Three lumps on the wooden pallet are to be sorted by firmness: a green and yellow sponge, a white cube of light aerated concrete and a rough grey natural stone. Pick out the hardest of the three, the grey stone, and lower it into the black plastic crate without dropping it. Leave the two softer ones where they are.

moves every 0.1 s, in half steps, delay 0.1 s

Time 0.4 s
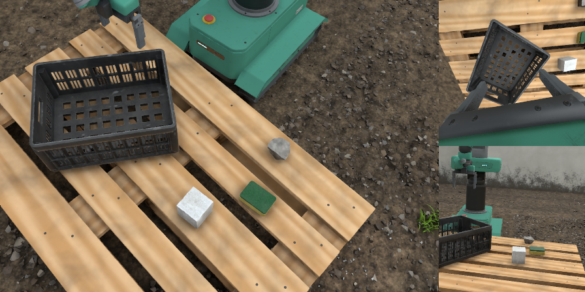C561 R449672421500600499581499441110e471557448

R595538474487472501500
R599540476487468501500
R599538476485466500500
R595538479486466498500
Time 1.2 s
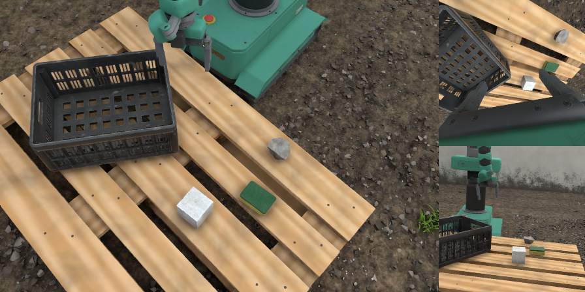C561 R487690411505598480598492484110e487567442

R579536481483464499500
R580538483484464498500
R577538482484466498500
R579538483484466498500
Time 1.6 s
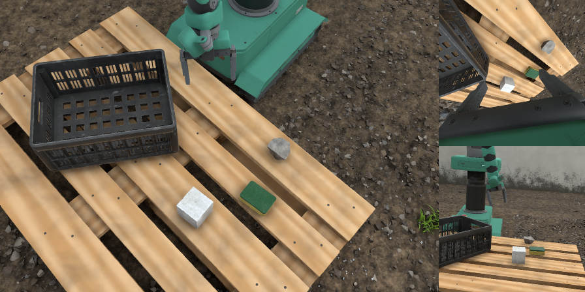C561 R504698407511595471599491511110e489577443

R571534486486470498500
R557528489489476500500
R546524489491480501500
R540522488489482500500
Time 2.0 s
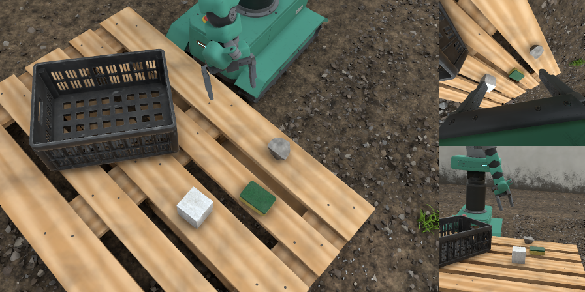C561 R519706404518592467594493532110e493588444

R527518492493488501500e521530511
R521514496495492502500e519518486
R523510497496492498500e514508471
R525508497496492498500e515508474
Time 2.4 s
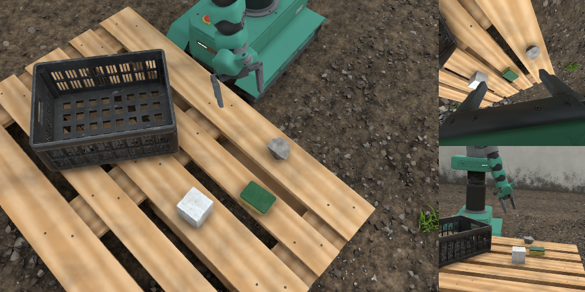C561 R524710402520591464591496540110e498594445

R524510499496492498500e515510480
R520510499496492498500e512512486
R518510499496494498500e512512486
R519508497497494501500e519512486
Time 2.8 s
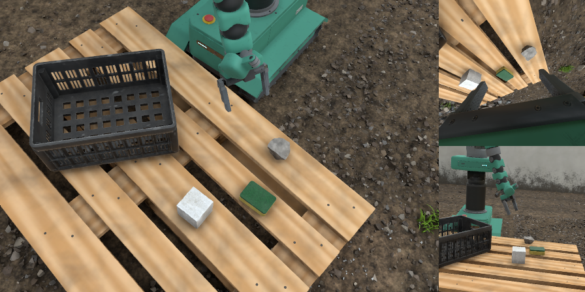C561 R529712402524590463589496546110e501596440

R519510497497492501500
R528516494496490500500
R555536488492482499500
R579556483490478498500
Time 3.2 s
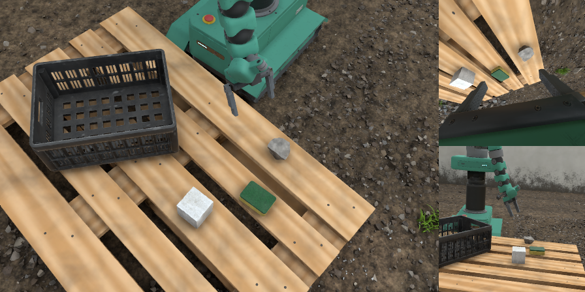C561 R535716400526589462586497552110e505598437

R587570484492480499500
R582572480494486500500
R566574482496494500500
R553570481
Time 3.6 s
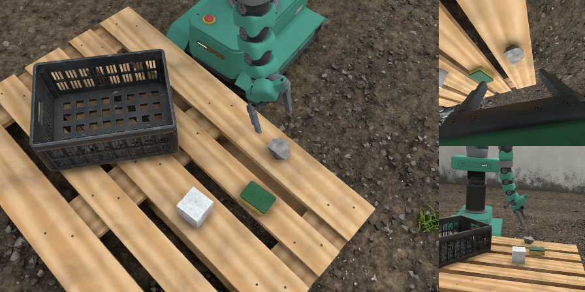C561 R552731396531587462578499563110e524612427

R535562489
R517544490
R506524496
hold
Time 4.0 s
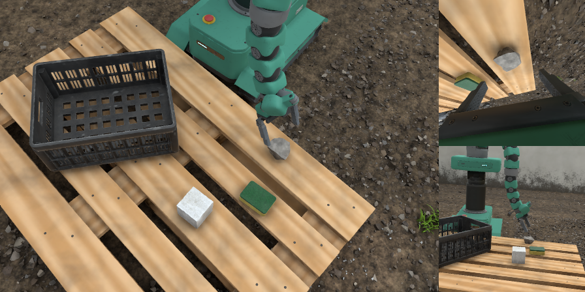C561 R559743394532587462578499563110e536625425

hold
hold
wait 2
R500496500
R500494500
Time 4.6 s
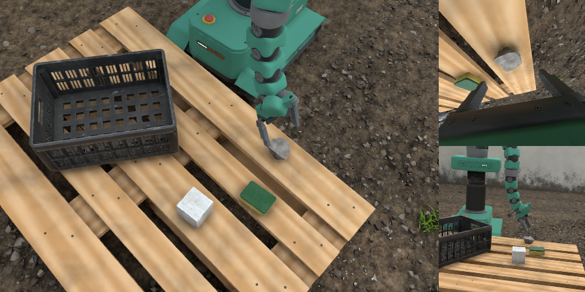C561 R559743394532587461578500562110e537626425

hold
hold
hold
R497518497
R496540494499500502500
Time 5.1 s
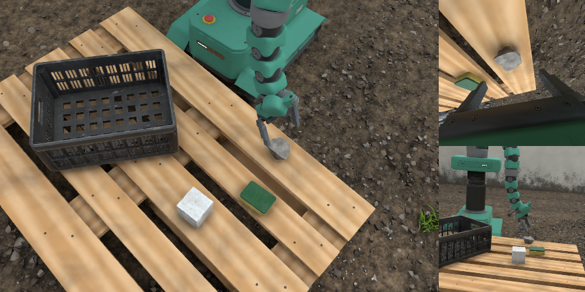C561 R559743393531587461578500563110e537626425

R497558492
R499564491
R502560490
R504550491
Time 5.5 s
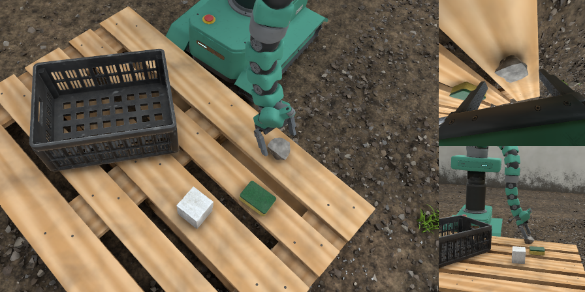C561 R559756391531587461578500563110e539637425

R505534493
R507522494500500500460
R501510498500502500460
R500504500500500500460
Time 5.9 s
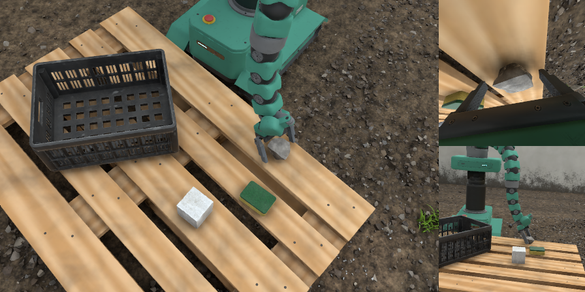C561 R560763390531587461578500563102e540646426

R502498501499500502460
R500498500500500500460
R500498500500500500460
R497498501500500500460
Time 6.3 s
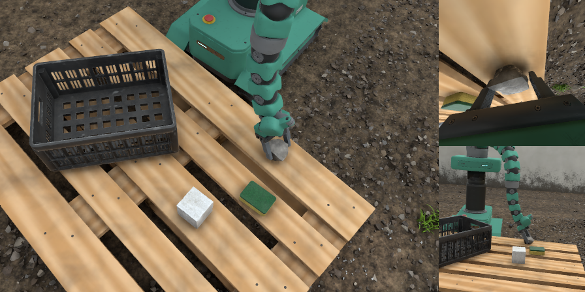C561 R560763390531587461578500563066e540647426

R501500498499500502490
R501500498499500502490
R501500498500500500490
hold
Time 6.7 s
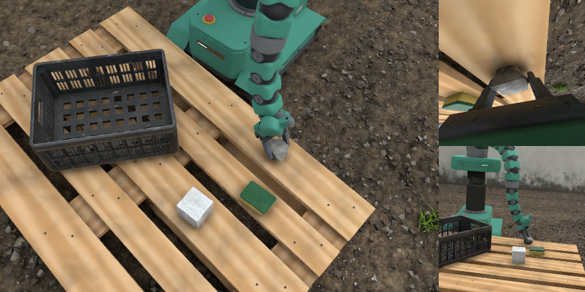C561 R560763390531587461578500563064e540646426

hold
R500480500
R498458499
R491432501
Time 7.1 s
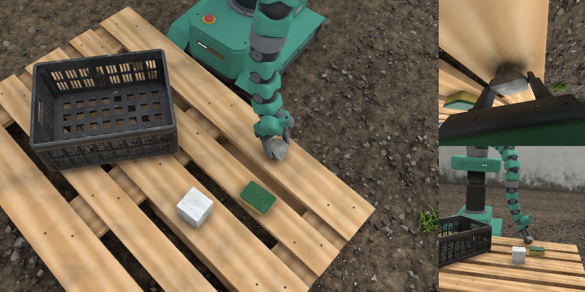C561 R559761390531587461578500562064e539645425

R478412502500504500500
R464398503500510500500
R451398504500518500500
R439406507500524500500
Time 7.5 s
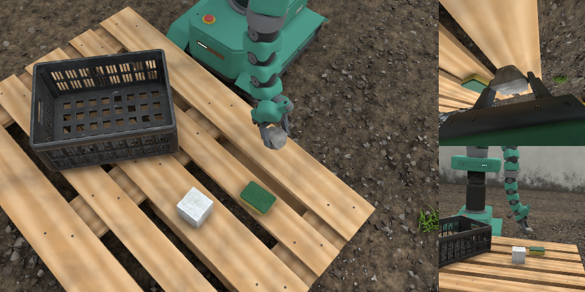C561 R554743391528587459581501558064e535628424

R428410507498528499500
R417422511500532500500e421432550
R412430509500534500500e418442553
R403434514500538500500e411448552
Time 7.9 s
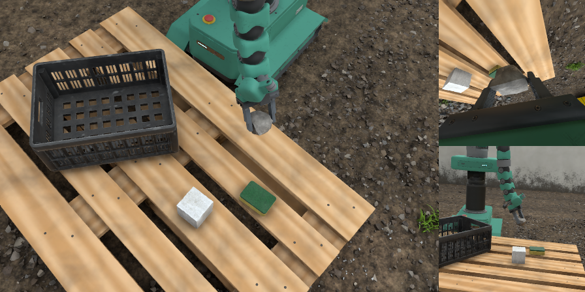C561 R538727392520587454591501540064e521611430

R401442513500538500500e415456549
R400452513500538500500e422464537
R401456515500538500500e428468527
R403464516499538502500e440474525
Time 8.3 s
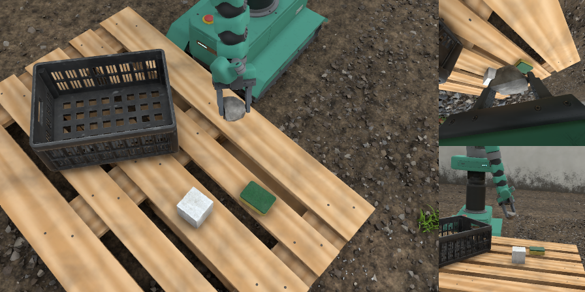C561 R517715396506586450599501513064e503601441

R401468513499538502500
R400472513497538501500
R397474514497538501500
R401480515499538502500
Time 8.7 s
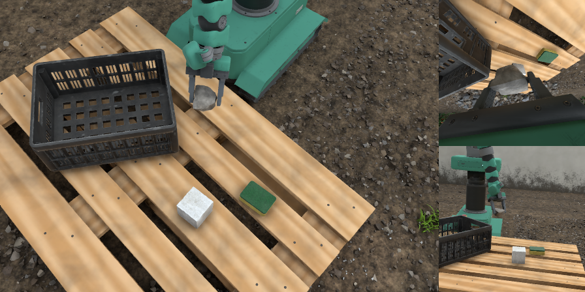C561 R496710399492586449599501485064e491596447

R400482517500538500500
R397486518500538500500
R393488518499538502500
R391492518499538502500
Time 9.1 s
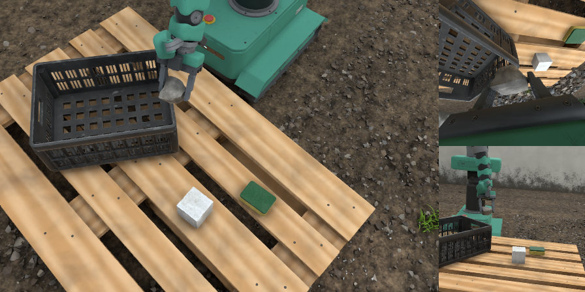C561 R474707403479586454591500459064e482593451

R388494519499536502500
R386500520499536502500
R388506521499534502500
R388512521499530502500
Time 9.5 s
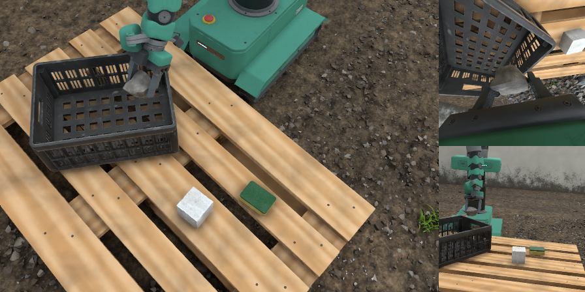C561 R451707407467586460577500436064e475593453

R392518520499526502500e484534498
R396524516500520504500e489542489
R406532518500516504500e485548485
R432530513
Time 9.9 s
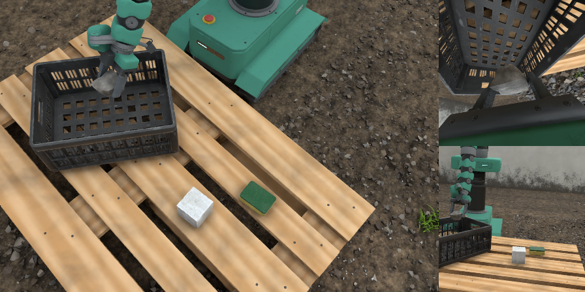C561 R428713411460586467565501424064e470600452

R452526511
R479514504
R495502502500500500500
hold
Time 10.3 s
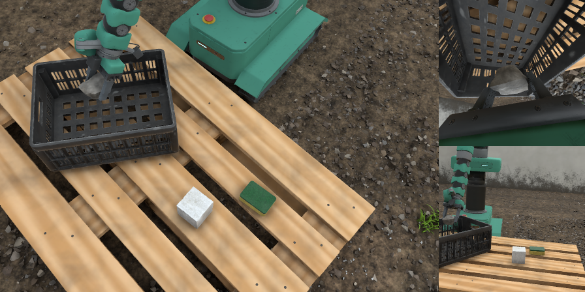C561 R420718412459585467563501423064e465606450

R500496500
hold
hold
R501514503
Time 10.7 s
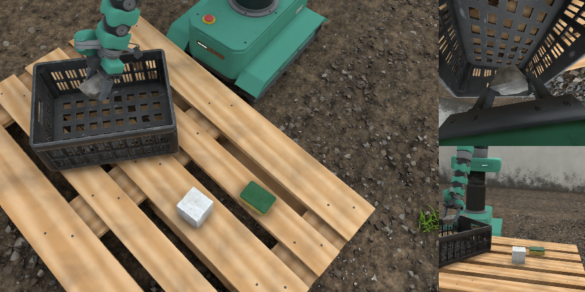C561 R420718412459585468563501423064e465606450

R499536502
R501562503
R501574503497500501500
R504584502
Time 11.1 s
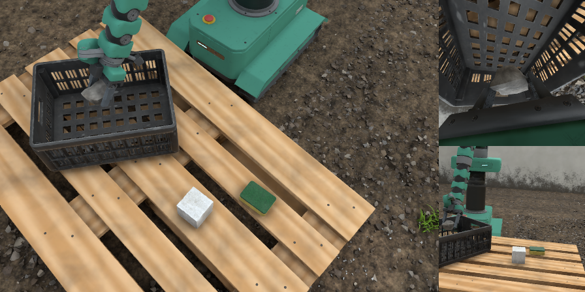C561 R419728412459585468563501423064e464613448

R502584501
R500576500498500499500
R501570503
R500558500
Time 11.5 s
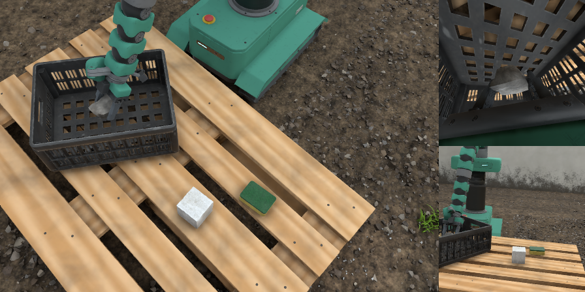C561 R420747413460585467563500423064e464632446

R502552501
R501540503
R499530502
R498516499
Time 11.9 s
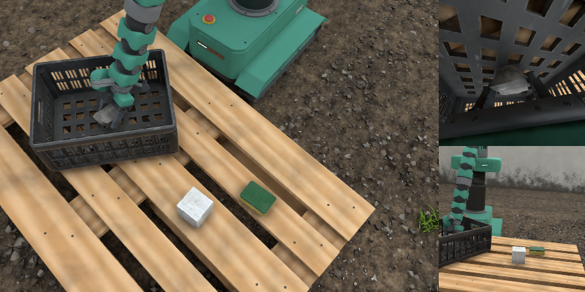C561 R420758413460585467563500423064e465645448

R500510500
R500502500
hold
hold
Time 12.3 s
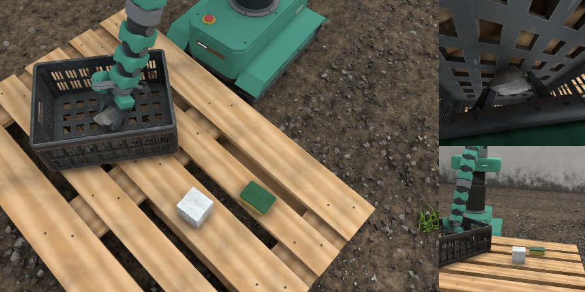C561 R420760413460585466563500422064e466648449

R500496500500500500500
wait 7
R500496500500500500540
R500496500500500500540
R500498500500500500537
